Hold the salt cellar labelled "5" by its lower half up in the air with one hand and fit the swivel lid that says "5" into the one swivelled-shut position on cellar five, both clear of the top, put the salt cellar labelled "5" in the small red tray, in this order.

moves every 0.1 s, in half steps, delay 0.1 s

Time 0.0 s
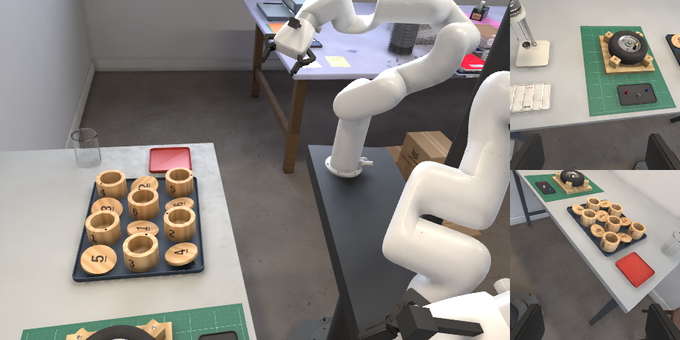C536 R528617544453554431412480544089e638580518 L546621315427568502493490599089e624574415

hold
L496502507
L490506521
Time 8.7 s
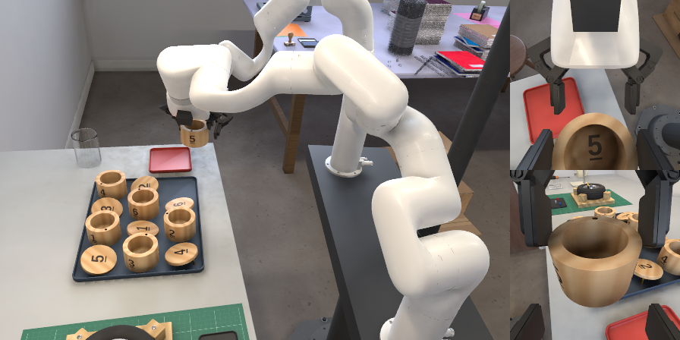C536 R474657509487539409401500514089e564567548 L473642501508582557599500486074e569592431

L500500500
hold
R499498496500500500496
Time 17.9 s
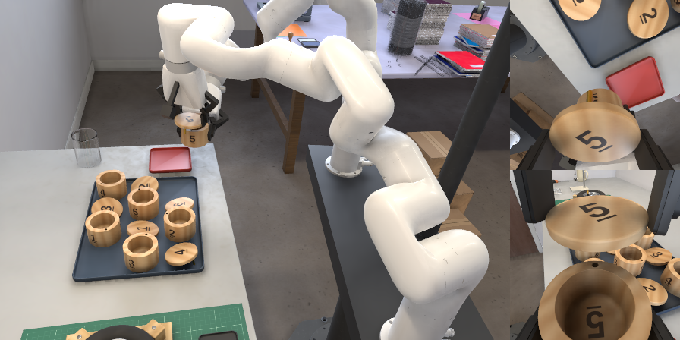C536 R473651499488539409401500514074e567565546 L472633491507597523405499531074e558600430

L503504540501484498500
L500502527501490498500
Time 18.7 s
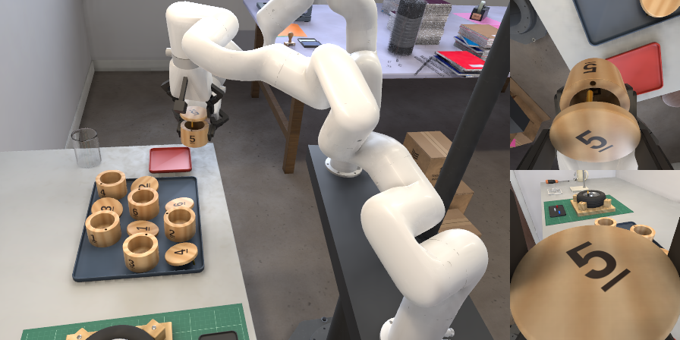C536 R473651499488539409401500514074e567565546 L473634501505597526402501519074e553604428

L500504498500508500500
L500508498500510498500
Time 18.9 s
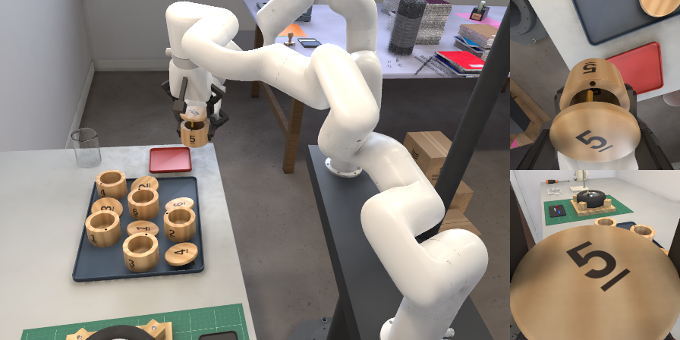C536 R473651499488539409401500514074e567565546 L473634501506597525402500521074e553604428

L502510500500512498500
L500508498
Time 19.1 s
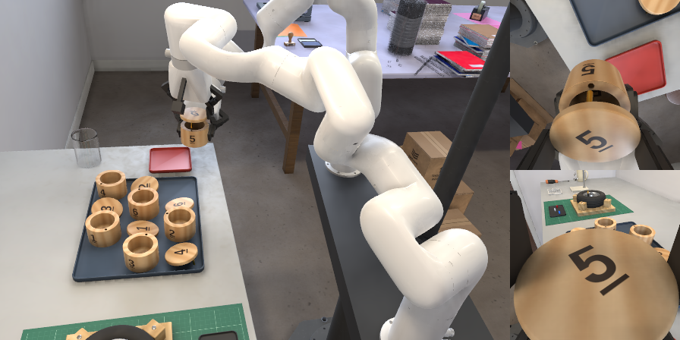C536 R473651499488539409401500514074e567565546 L473635501507597525403501524074e551605426

hold
L500502500
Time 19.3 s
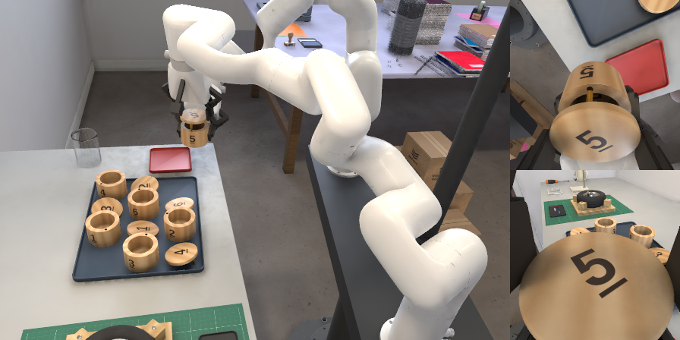C536 R473651499488539409401500514074e567565546 L473636500508597525404501527074e549606425

hold
hold
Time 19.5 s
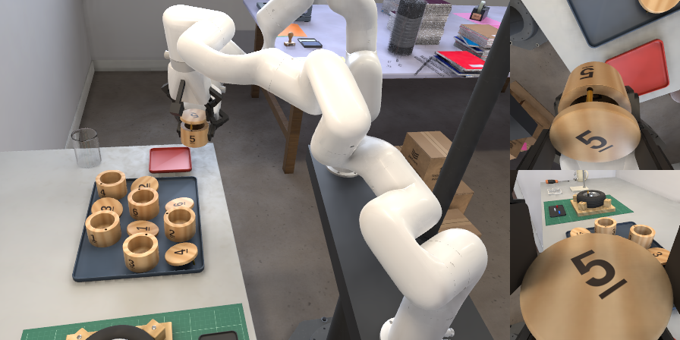C536 R473651499488539409401500514074e567565546 L473636500508597525404501526074e549606425

hold
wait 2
L500500500500502500500
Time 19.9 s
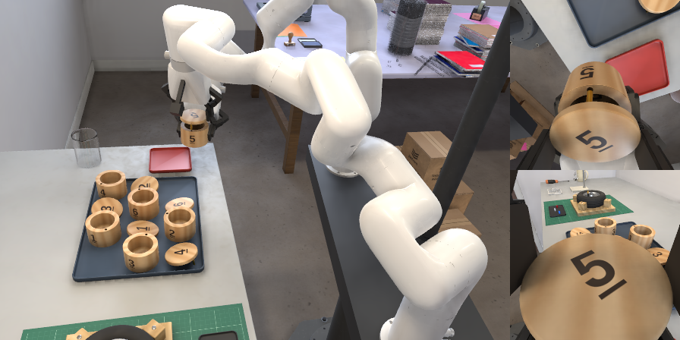C536 R473651499488539409401500514074e567565546 L473636500508597525404501526074e549606425

L502502501
L500508500501502498500
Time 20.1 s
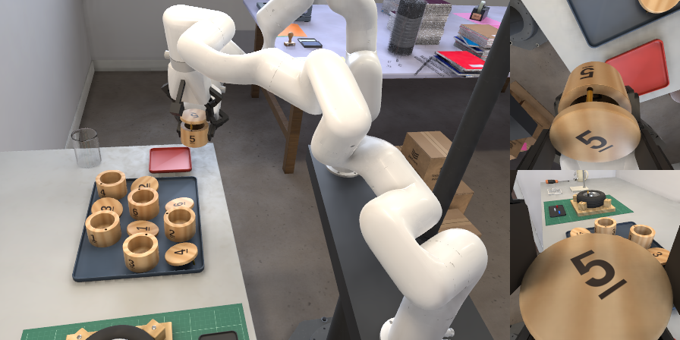C536 R473651499488539409401500514074e567565546 L473636500508597525404501527074e549606425

L502510501
L497510497502500500500
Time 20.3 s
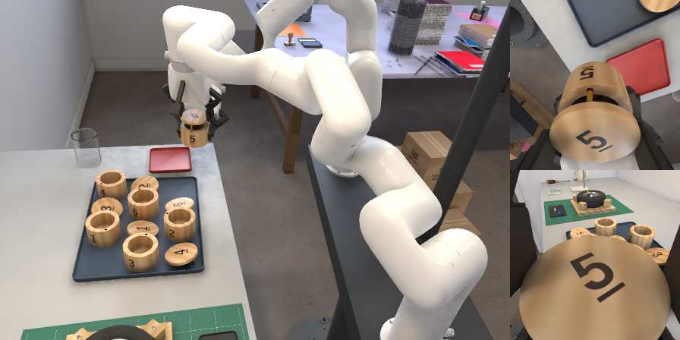C536 R473651499488539409401500514074e567565546 L473636501509596525404502528074e549606425

L502510501
L500510500502500500500
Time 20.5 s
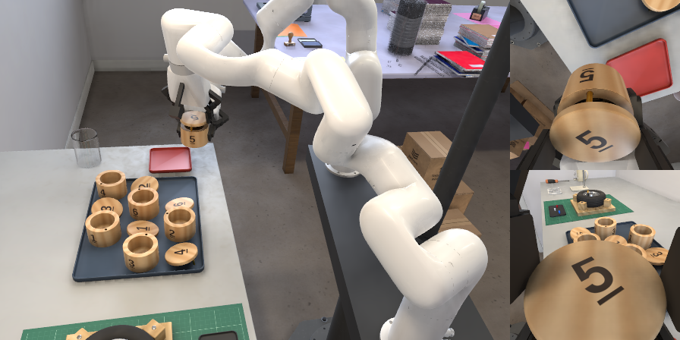C536 R473651499488539409401500514074e567565546 L473638500509596526404502528074e551606427

L500512500
L500510500502500500500
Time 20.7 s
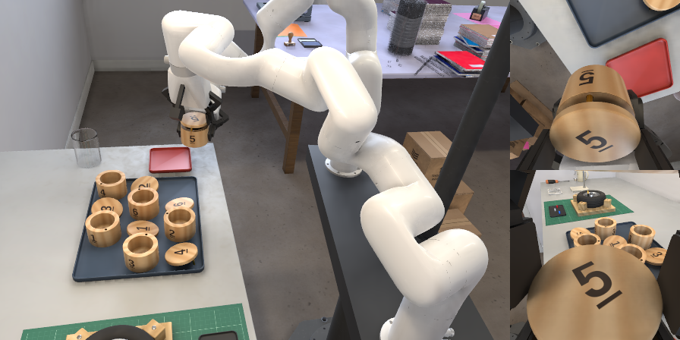C536 R473651499488539409401500513074e567565546 L473639500509596526404502528074e553605429

L500510502
L500510502
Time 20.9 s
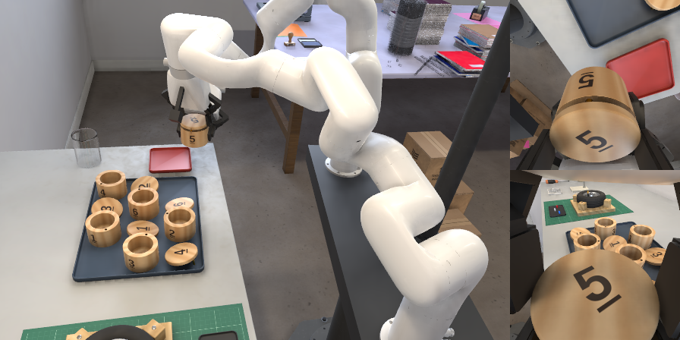C536 R473651499488539409401500514074e567565546 L473640500510596527404502528074e554605429

L500512500
hold
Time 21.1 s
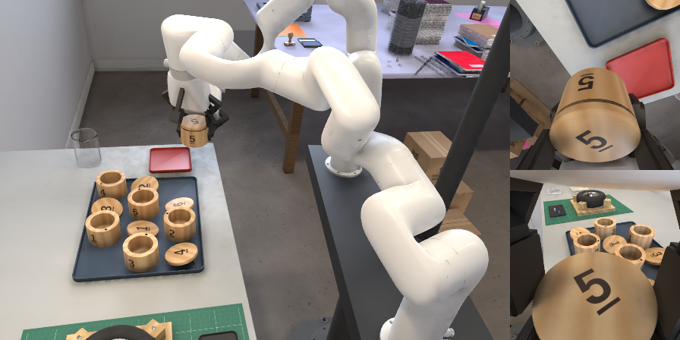C536 R473651499487539409401500514074e567565546 L473641500509596527404502528074e555605430

hold
hold
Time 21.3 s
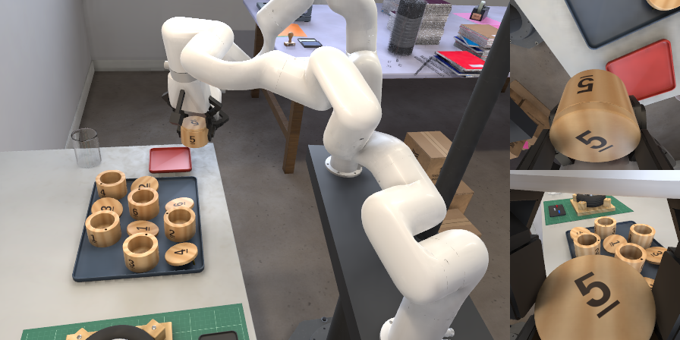C536 R473651499487539409401501514074e567565546 L473641500509596527404502528074e556605431

L500502500502500500511
hold
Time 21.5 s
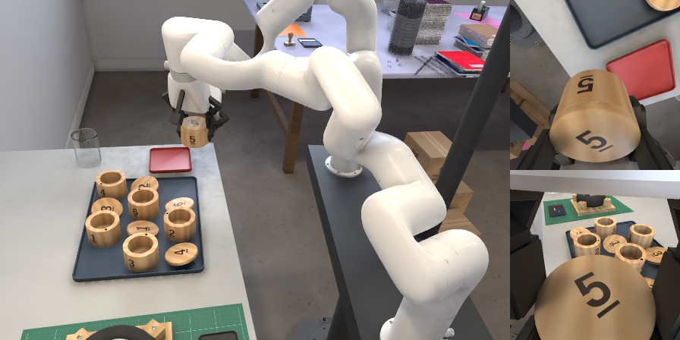C536 R473651499487539409401501514074e567565546 L473641500509596527404502528074e556605431

hold
hold
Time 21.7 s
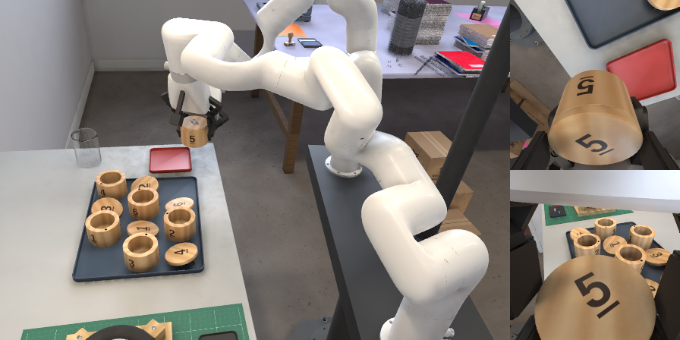C536 R473651498488539409401500513074e567565546 L473642500510596528404502528085e557605431

L500498500500500500504
L500494498
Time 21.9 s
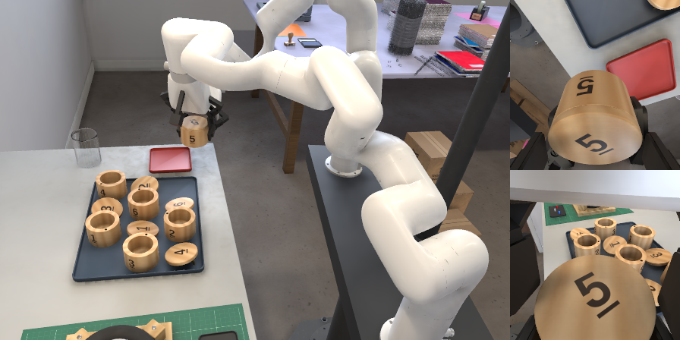C536 R473651498488539409401500514074e567565546 L473642500509596528404502528085e557605431

L499488494
L497482480
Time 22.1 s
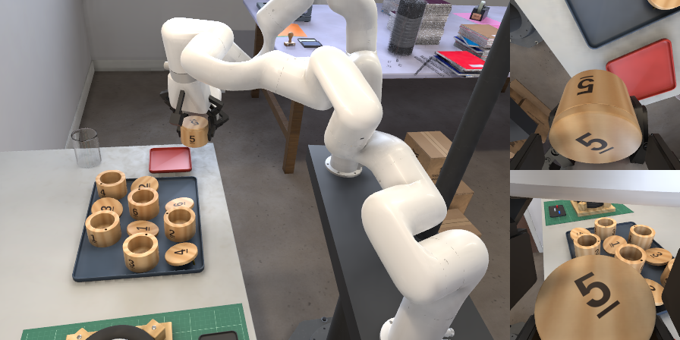C536 R473651499488539409401500514074e567565546 L473641500510596528404502528089e556605431

R498500500 L496476466
R491504506500502500500 L494472448
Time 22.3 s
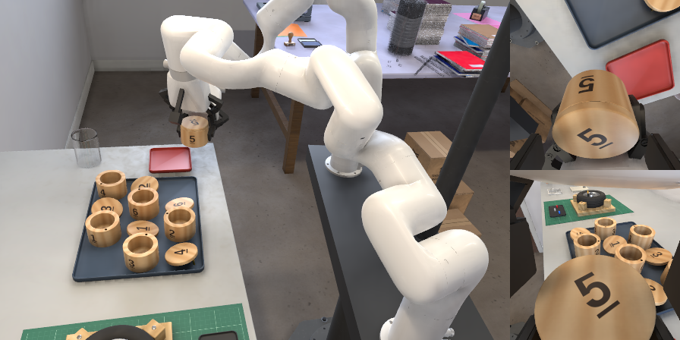C536 R473651499488539409401500514074e567565546 L473640499509596528404501528089e557604431

R481510515 L493468434
R468520530500504500500 L497468417
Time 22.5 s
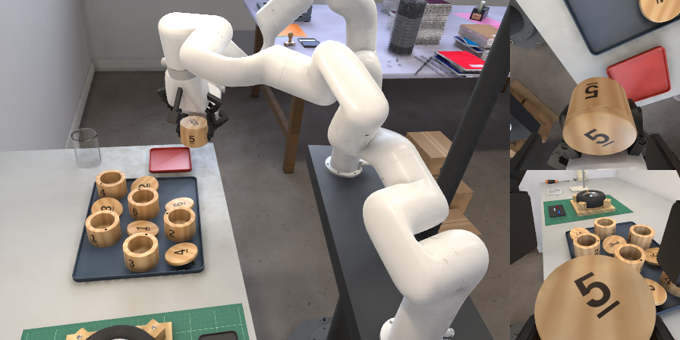C536 R472651499487539409401500514074e566565546 L472637494510596528404502528089e559601431

R454526540500506500500 L503472407
R440534551500508500500 L508478412
